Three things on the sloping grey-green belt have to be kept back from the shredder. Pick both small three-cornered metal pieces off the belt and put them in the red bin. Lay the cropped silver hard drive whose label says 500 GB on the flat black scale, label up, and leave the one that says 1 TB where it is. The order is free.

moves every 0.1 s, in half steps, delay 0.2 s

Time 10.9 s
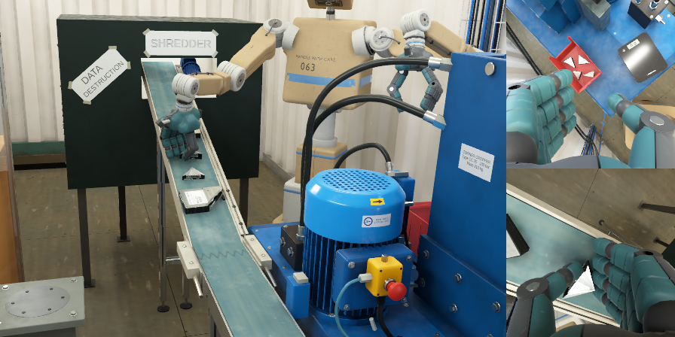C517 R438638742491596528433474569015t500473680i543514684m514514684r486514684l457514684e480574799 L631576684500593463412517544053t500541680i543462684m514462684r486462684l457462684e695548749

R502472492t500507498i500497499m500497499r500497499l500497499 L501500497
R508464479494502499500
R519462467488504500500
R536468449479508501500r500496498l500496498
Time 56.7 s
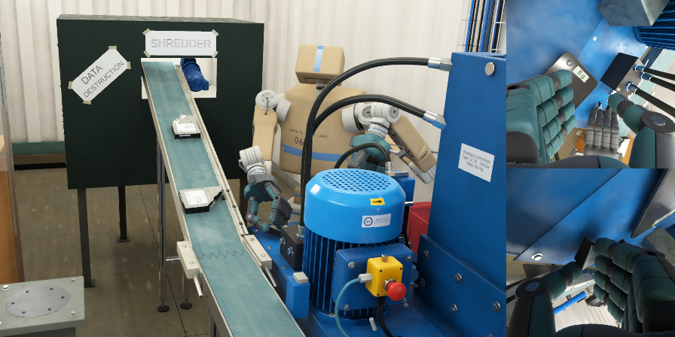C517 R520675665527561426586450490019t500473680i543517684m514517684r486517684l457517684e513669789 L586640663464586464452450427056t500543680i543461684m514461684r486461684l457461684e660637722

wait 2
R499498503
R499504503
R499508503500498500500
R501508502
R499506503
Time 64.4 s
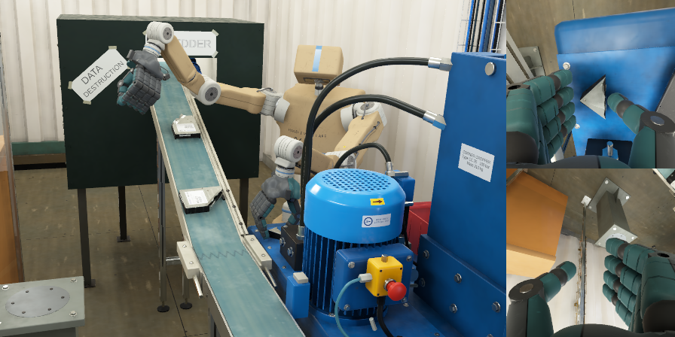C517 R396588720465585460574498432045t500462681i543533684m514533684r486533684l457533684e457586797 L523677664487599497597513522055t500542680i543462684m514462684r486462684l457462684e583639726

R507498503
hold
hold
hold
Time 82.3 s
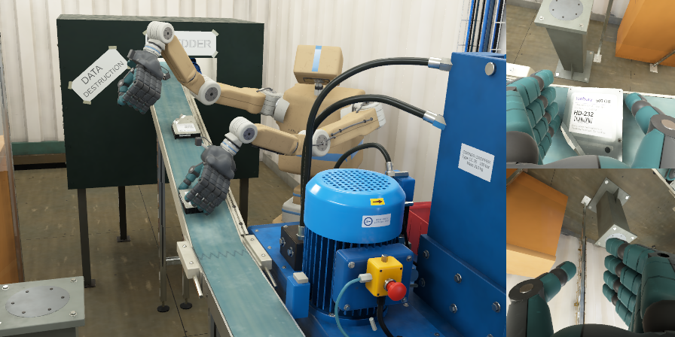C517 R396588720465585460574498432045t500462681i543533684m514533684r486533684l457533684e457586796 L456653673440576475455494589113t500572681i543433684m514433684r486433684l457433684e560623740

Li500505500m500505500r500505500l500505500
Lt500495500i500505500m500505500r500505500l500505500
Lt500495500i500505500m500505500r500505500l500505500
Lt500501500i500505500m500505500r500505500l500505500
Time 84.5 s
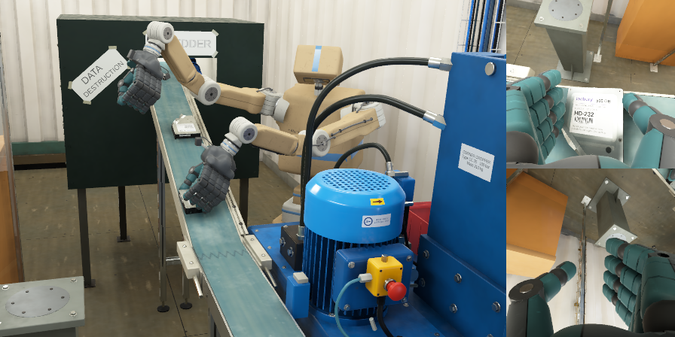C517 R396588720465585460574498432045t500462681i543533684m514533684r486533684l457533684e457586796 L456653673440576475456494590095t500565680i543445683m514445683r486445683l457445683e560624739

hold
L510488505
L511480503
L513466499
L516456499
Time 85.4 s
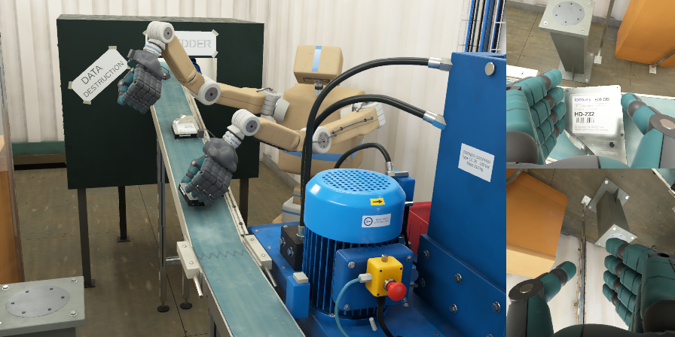C517 R396588720465585460574498432045t500462681i543533684m514533684r486533684l457533684e457586796 L458646672440576475455494589092t500563680i543446684m514446684r486446684l457446684e561621738

hold
hold
hold
hold
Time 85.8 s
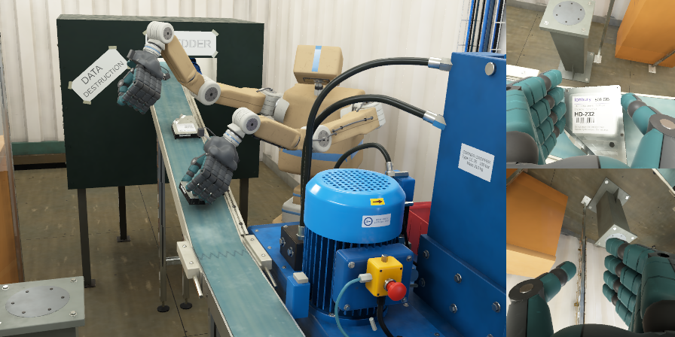C517 R396588720465585460574498432045t500462681i543533684m514533684r486533684l457533684e457586796 L458645672440576476455493589092t500563680i543446684m514446684r486446684l457446684e561619738

hold
L509494506
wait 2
L515484498498502504500
L525474487497506507500
L540472473496508509500
L556474465494510513500
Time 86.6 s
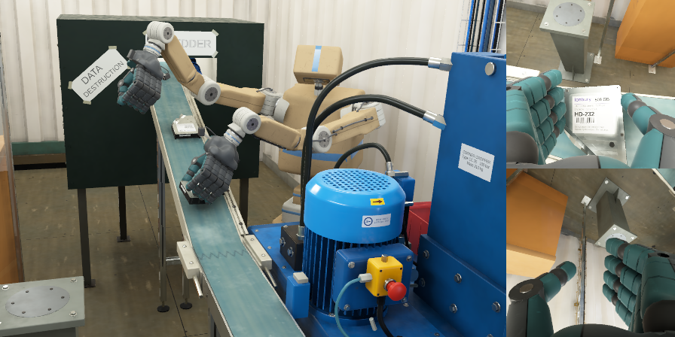C517 R396588720465585460574498432045t500462681i543533684m514533684r486533684l457533684e457586796 L458645671440576476455493589092t500563680i543446684m514446684r486446684l457446684e562621737

L579484457494510513500
L594488455493510511500
L605492460493512507500
L607496471493512504500
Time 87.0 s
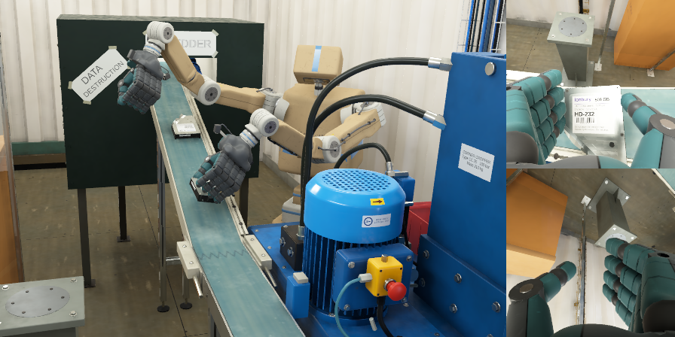C517 R396588720465585460574498432045t500462681i543533684m514533684r486533684l457533684e457586796 L470640663431569476462494592092t500563680i543446684m514446684r486446684l457446684e572629731

R506498506 L610500483492512503500
L611506496493512500500
L611512508495514496500
L608516517496516493500
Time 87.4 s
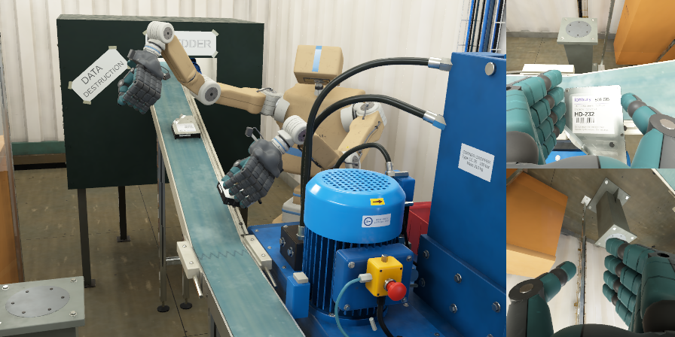C517 R396588720465585460574498432045t500462681i543533684m514533684r486533684l457533684e457587797 L493640656426564478470499596092t500563680i543446684m514446684r486446684l457446684e589641724

L606518526496516490500
L604522534496516490500
L602524538495516489500
L600526539496518486500
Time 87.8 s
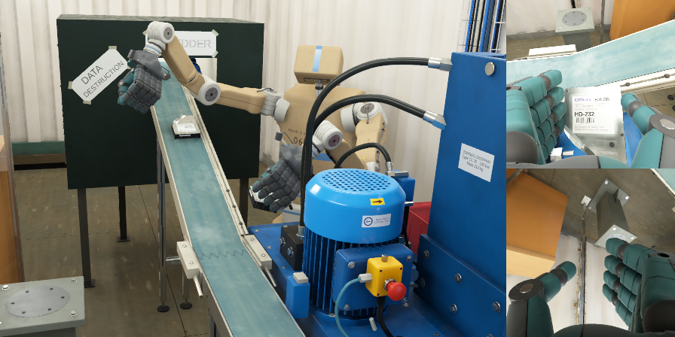C517 R396588720465585460574498432045t500462681i543533684m514533684r486533684l457533684e456587797 L516644659427566482481506598092t500563680i543446684m514446684r486446684l457446684e609650722

L598526543497518483500
L597530545497518483500
L594532547496518482500
L586534547494518480500
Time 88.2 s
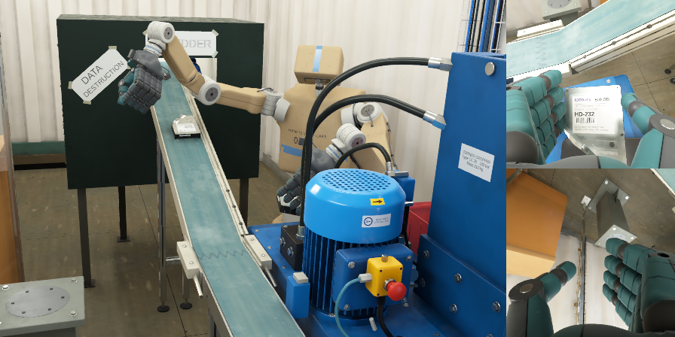C517 R396588720465585460574498432045t500462681i543533684m514533684r486533684l457533684e457587797 L538651668431572487493512599092t500563680i543446684m514446684r486446684l457446684e628655723

L570532541496514482500
L551528532496510486500
L533524522498506489500
L523518514500504493500
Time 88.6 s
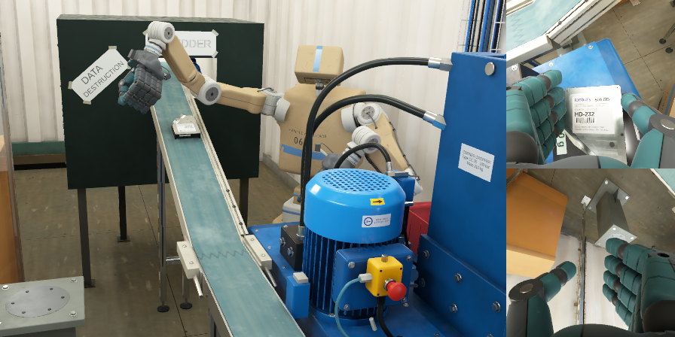C517 R397588720465585460574498432045t500462681i543533684m514533684r486533684l457533684e457587797 L556659677440579490507517598092t500563680i543446684m514446684r486446684l457446684e645657727

L513508509
hold
L501494502501500497500
hold
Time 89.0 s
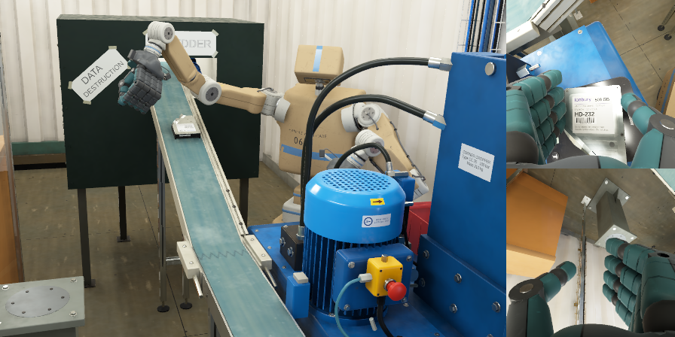C517 R397588720465585460574498432045t500462681i543533684m514533684r486533684l457533684e457587797 L561664680443582491511518598092t500563680i543446684m514446684r486446684l457446684e650659729

hold
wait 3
L499494503
hold
L501494502
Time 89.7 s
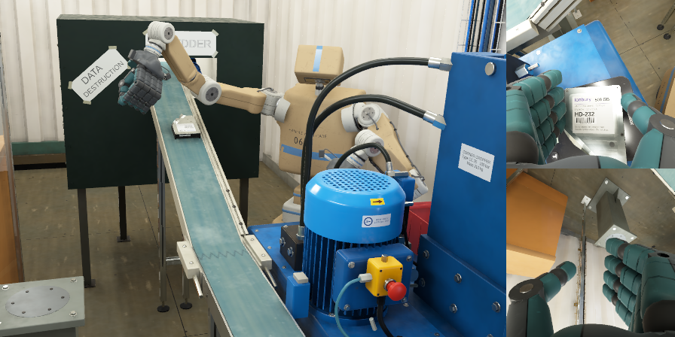C517 R397588720465585460574498432045t500462681i543533684m514533684r486533684l457533684e457587797 L561664680444582492511518598092t500563680i543446684m514446684r486446684l457446684e650659729

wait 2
L501496502
L503500501499500498500
L503504501
L501506502
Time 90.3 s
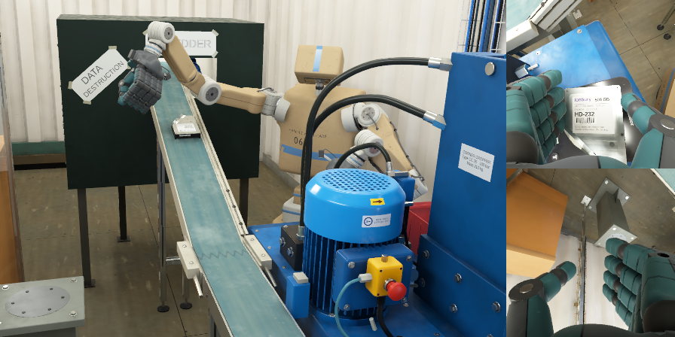C517 R397588720465585460574498432045t500462681i543533684m514533684r486533684l457533684e457587797 L561664680444582492511518598092t500563680i543446684m514446684r486446684l457446684e649659729

L501506502
L504504502
L504504502
L501506502
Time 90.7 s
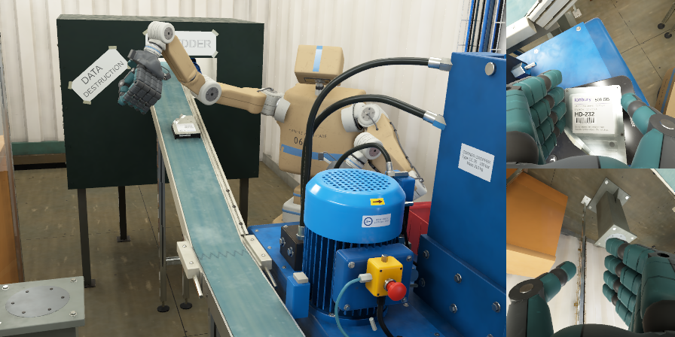C517 R397588720465585460574498432045t500462681i543533684m514533684r486533684l457533684e457587797 L561667680444582491511518598092t500563680i543446684m514446684r486446684l457446684e649661730

L501506502
L502504503
L502504503
L501506502
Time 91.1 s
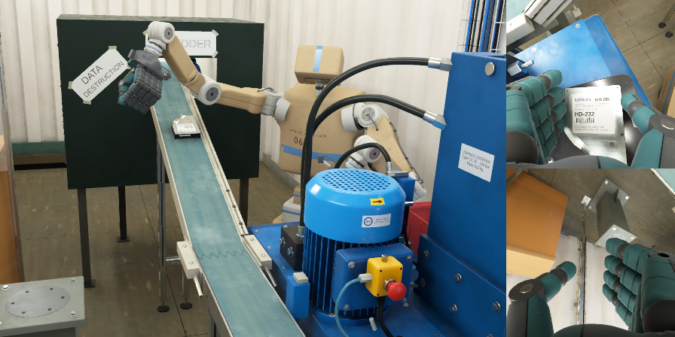C517 R397588720465585460574498432045t500462681i543533684m514533684r486533684l457533684e457587797 L561669680444582491511518598092t500563680i543446684m514446684r486446684l457446684e649662731

L501506502
R502500503 L501494502
hold
hold
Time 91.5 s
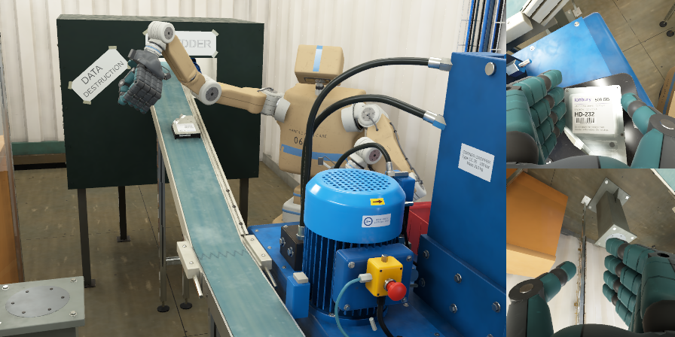C517 R397588720465585460574498432045t500462681i543533684m514533684r486533684l457533684e457587797 L561671680444582490511519598092t500563680i543446684m514446684r486446684l457446684e649663732

hold
hold
hold
L501496502500500500500t500489501i500505500m500505500r500505500l500505500
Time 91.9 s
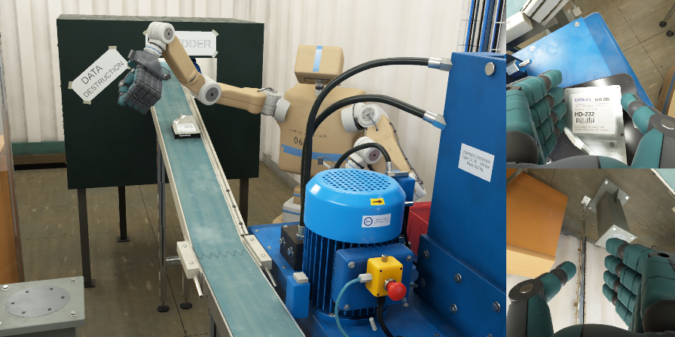C517 R397588720465585460574498432045t500462681i543533684m514533684r486533684l457533684e457587796 L561670680444582491511518598092t500563680i543446684m514446684r486446684l457446684e649663731

Lt500498500i500501500m500501500r500501500l500501500
Lt500501500i500499500m500499500r500499500l500499500
Lt500501500i500498500m500498500r500498500l500498500
Lt500501500i500498500m500498500r500498500l500497500
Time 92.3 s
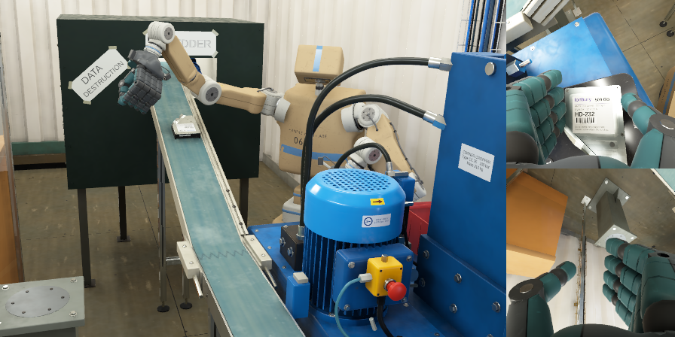C517 R397588720465585460574498432045t500462681i543533684m514533684r486533684l457533684e457587796 L561670680444582491511519598092t500564680i543446684m514446684r486446684l457446684e649663732

Lt500502500i500497500m500497500r500497500l500497500
Lt500507500i500490500m500490500r500490500l500489500
Lt500514500i500485500m500485500r500485500l500483500
Lt500515500i500484500m500484500r500484500l500483500
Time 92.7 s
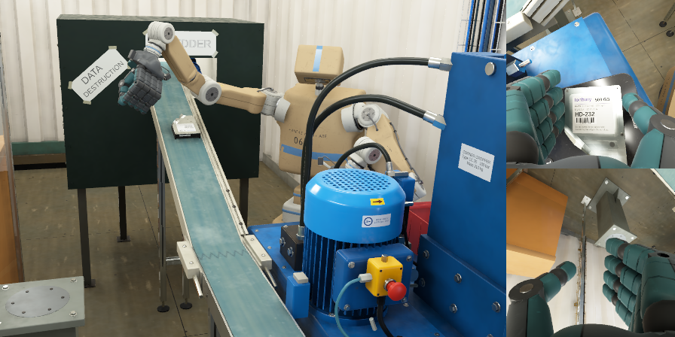C517 R397588720465585460574498432045t500462681i543533684m514533684r486533684l457533684e457587796 L561670680444582491511518598097t500566680i543443684m514443684r486443684l457443684e649663732

Lt500509500
Lt500504500l500494500
hold
hold
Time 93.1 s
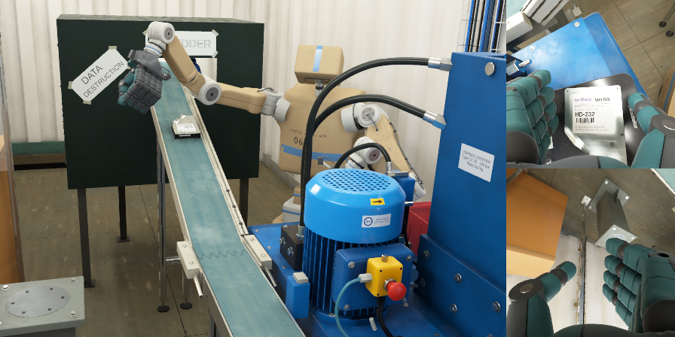C517 R397588720465585460574498432045t500462681i543533684m514533684r486533684l457533684e457587797 L561670680444582491511518598125t500578680i543427684m514427684r486427684l457427684e649663731

hold
L501494502
hold
hold
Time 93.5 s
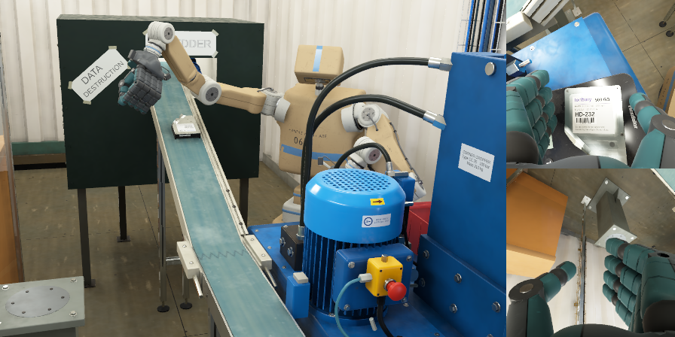C517 R397588720465585460574498432045t500462681i543533684m514533684r486533684l457533684e457587796 L561670680444582491511518598127t500578680i543426684m514426684r486426684l457426684e649663731

hold
L501490502498500501500
L499476503495500503500
L502462503492500503500
L513448501489498502500
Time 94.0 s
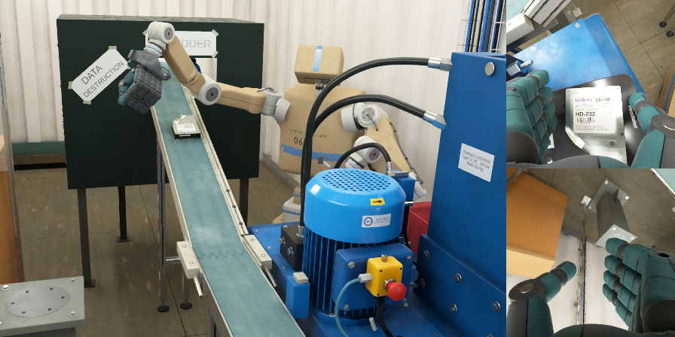C517 R397588720465585460574498432045t500462681i543533684m514533684r486533684l457533684e457587796 L561669680444582490511519597127t500578680i543426684m514426684r486426684l457426684e649662731

L531436500486496497500
L558434502485492488500
L578436500486490481500
L589440499488490477500
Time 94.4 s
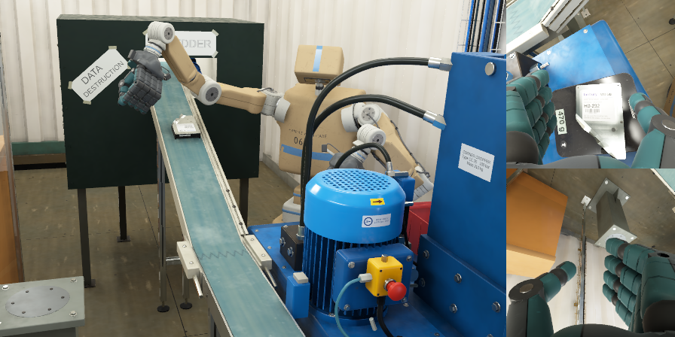C517 R397588720465585460574498432045t500462681i543533684m514533684r486533684l457533684e457587796 L565658680445582481509528596127t500578680i543426684m514426684r486426684l457426684e655656729

L593444501491490475500
L593444501493490474500
L594444500494490475500
L594444500496490474500
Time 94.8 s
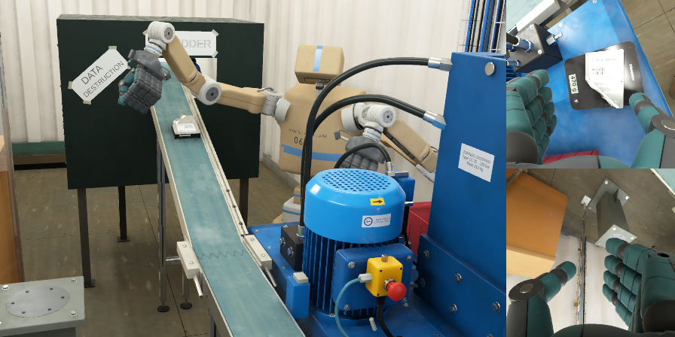C517 R397588720465585460574498432045t500462681i543533684m514533684r486533684l457533684e457587797 L585645680462588470507535593127t500578680i543426684m514426684r486426684l457426684e669639727

L595442501497492476500
R500498504 L594442503498492478500
L594444503498490478500
L591446502499490479500
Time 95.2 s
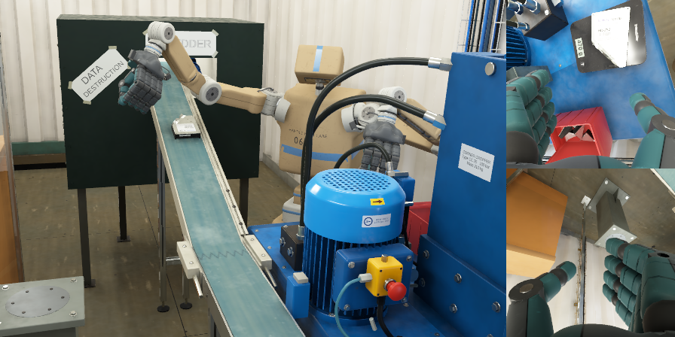C517 R397588720465585460574498432045t500462681i543533684m514533684r486533684l457533684e457587796 L605633679480591465507537593127t500578680i543426684m514426684r486426684l457426684e680620731

L582450503498490482500
L565462506499492487500
L544474506499494491500
L522486505499498494500
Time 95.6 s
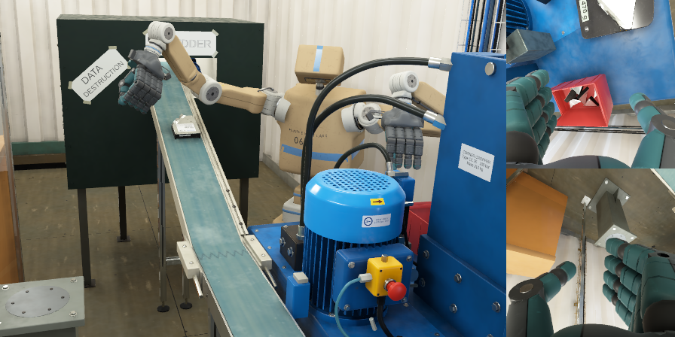C517 R397588720465585460574498432045t500462681i543533684m514533684r486533684l457533684e457587796 L622623679494593463506537593127t500578680i543426684m514426684r486426684l457426684e689603739

L508496505
hold
hold
hold
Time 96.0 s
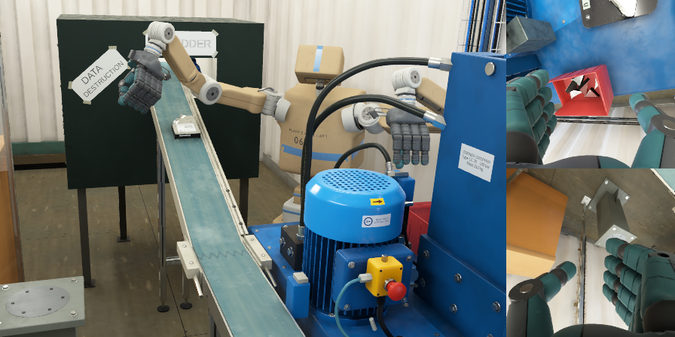C517 R397588720465585460574498432045t500462681i543533684m514533684r486533684l457533684e457587796 L627620679499593462505538592127t500578680i543426684m514426684r486426684l457426684e690599741

hold
hold
hold
hold
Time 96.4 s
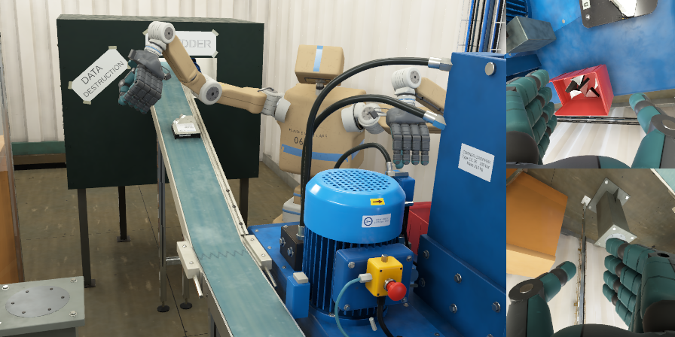C517 R397588720465585460574498432045t500462681i543533684m514533684r486533684l457533684e457587796 L627620679499593462505538592127t500578680i543426684m514426684r486426684l457426684e690599741

hold
hold
R500498504
hold
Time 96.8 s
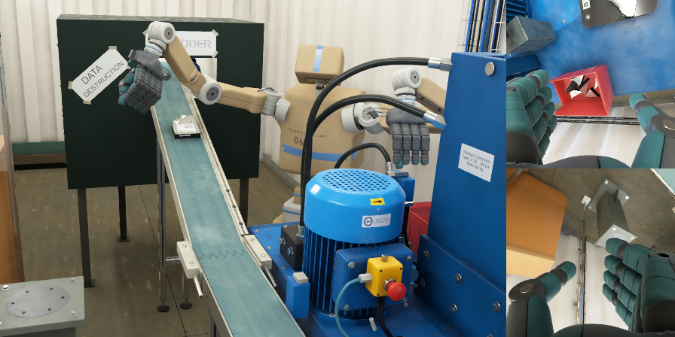C517 R397588720465585460574498432045t500462681i543533684m514533684r486533684l457533684e457587796 L627620679499593462505538592127t500578680i543426684m514426684r486426684l457426684e690599741

hold
hold
hold
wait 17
L503496505
done
